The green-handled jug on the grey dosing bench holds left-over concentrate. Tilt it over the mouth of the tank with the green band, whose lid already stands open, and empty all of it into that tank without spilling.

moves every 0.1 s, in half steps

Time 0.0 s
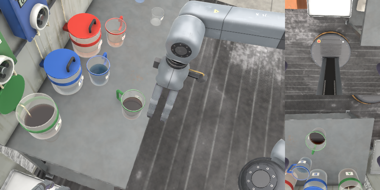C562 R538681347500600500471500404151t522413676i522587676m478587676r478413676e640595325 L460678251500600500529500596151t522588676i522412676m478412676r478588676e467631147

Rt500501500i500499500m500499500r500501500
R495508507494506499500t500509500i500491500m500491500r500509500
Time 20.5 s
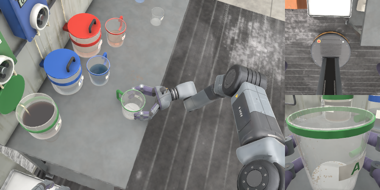C562 R519776379405514471470499595094t522443676i522556676m478553676r478445676e599669353 L460679251500600500529500596151t522588676i522412676m478412676r478588676e467631147

Rt500498500i500502500m500502500r500498500
Rt500497500i500502500m500502500r500497500
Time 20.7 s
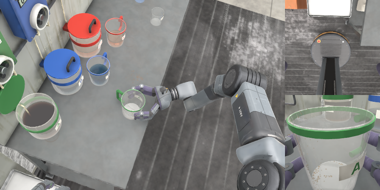C562 R519776379405514471470499595098t522441676i522558676m478555676r478443676e599669353 L460679251500600500529500596151t522588676i522412676m478412676r478588676e467631147

Rt500497500i500503500m500503500r500497500
Rt500491500i500510500m500513500r500490500
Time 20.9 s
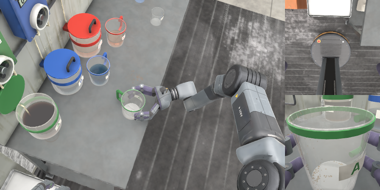C562 R519776379405514471470499595101t522439676i522559676m478556676r478442676e599669353 L460679251500600500529500596151t522588676i522412676m478412676r478588676e467631147

Rt500488500i500514500m500517500r500485500
Rm500513500r500488500
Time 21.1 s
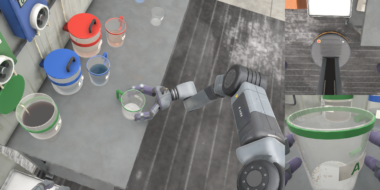C562 R519776379405514471470499595117t522432676i522568676m478567676r478434676e599669353 L460679251500600500529500596151t522588676i522412676m478412676r478588676e467631147

Ri500505500
hold
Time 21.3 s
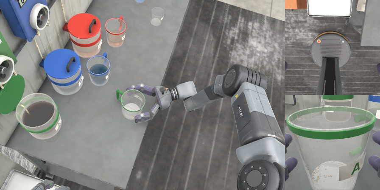C562 R519776379405514471470499595126t522428676i522572676m478572676r478428676e599669353 L460679251500600500529500596151t522588676i522412676m478412676r478588676e467631147

hold
hold
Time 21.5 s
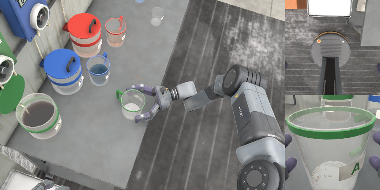C562 R519776379405514471470499595126t522427676i522573676m478572676r478428676e599669353 L460679251500600500529500596151t522588676i522412676m478412676r478588676e467631147

hold
R502500500
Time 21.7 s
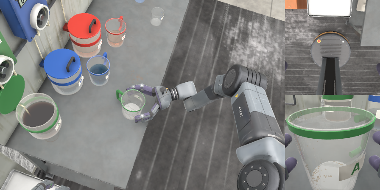C562 R519776379405514471470499595126t522427676i522573676m478572676r478428676e599669353 L460679251500600500529500596151t522588676i522412676m478412676r478588676e467631147

R515490505
R535476511
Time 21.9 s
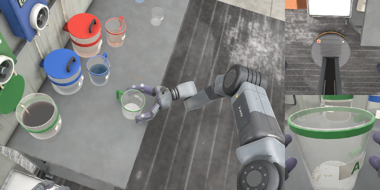C562 R520775379405514471470499595126t522427676i522573676m478572676r478428676e600669353 L460679251500600500529500596151t522588676i522412676m478412676r478588676e467631147

R554456515
R565438519498500500500
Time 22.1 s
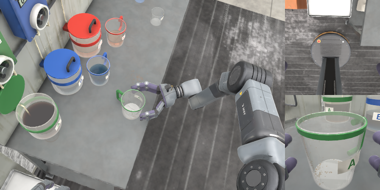C562 R524772380405514471470499596126t522427676i522573676m478572676r478428676e603664354 L460679251500600500529500596151t522588676i522412676m478412676r478588676e467631147

R570424522
R570418520
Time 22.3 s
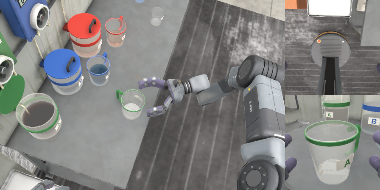C562 R534762383405514471471500596126t522427676i522573676m478572676r478428676e608656355 L460679251500600500529500596151t522588676i522412676m478412676r478588676e467631147

R565416519
R561418518
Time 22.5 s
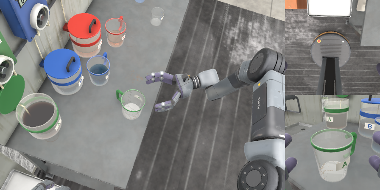C562 R541753386405515471471500596126t522427676i522573676m478572676r478428676e613648355 L460679251500600500529500596151t522588676i522412676m478412676r478588676e467631147

R550430514
R537448511
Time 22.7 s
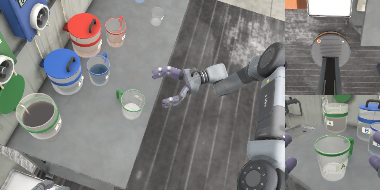C562 R547745387405515471471500596126t522427676i522573676m478572676r478428676e616641354 L460679251500600500529500596151t522588676i522412676m478412676r478588676e467631147

R522472506
hold
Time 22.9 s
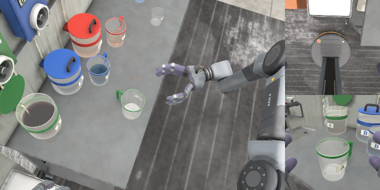C562 R550741388405514471471500596126t522427676i522573676m478572676r478428676e617638353 L460678251500600500529500596151t522588676i522412676m478412676r478588676e467631147

hold
hold
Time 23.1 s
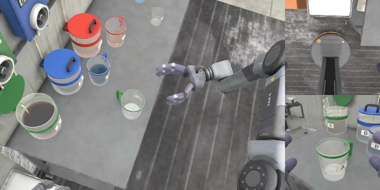C562 R550741388405514471470500596126t522427676i522573676m478572676r478428676e617638353 L460679251500600500529500596151t522588676i522412676m478412676r478588676e467631147

R500498500
hold
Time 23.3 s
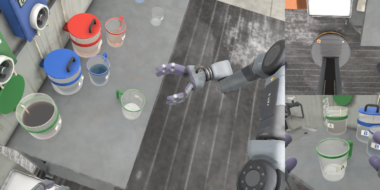C562 R550741388405514471470500596126t522427676i522573676m478572676r478428676e617638353 L460679251500600500529500596151t522588676i522412676m478412676r478588676e467631147

hold
hold
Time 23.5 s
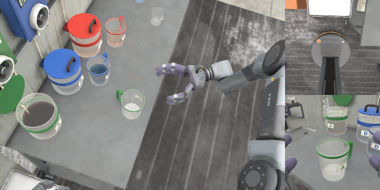C562 R550741388405514471470500596126t522427676i522573676m478572676r478428676e617638353 L460678251500600500529500596151t522588676i522412676m478412676r478588676e467631147

hold
hold
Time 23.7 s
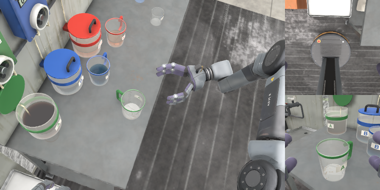C562 R550741388405514471470500596126t522427676i522573676m478572676r478428676e617638353 L460679251500600500529500596151t522588676i522412676m478412676r478588676e467631147

hold
hold
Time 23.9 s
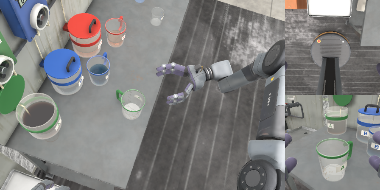C562 R550741388405514471470500596126t522427676i522573676m478572676r478428676e617638353 L460679251500600500529500596151t522588676i522412676m478412676r478588676e467631147

hold
hold
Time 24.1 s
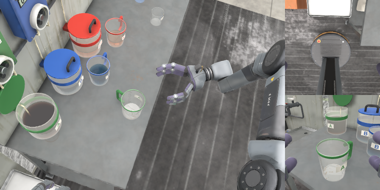C562 R550741388405514471470500596126t522427676i522573676m478572676r478428676e617638353 L460679251500600500529500596151t522588676i522412676m478412676r478588676e467631147

hold
hold
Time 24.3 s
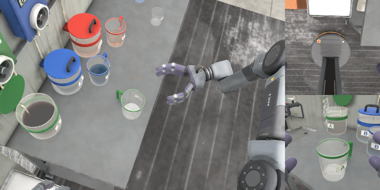C562 R550741388405514471470500596126t522427676i522573676m478572676r478428676e617638353 L460679251500600500529500596151t522588676i522412676m478412676r478588676e467631147

hold
hold
hold
hold
R500500500
done
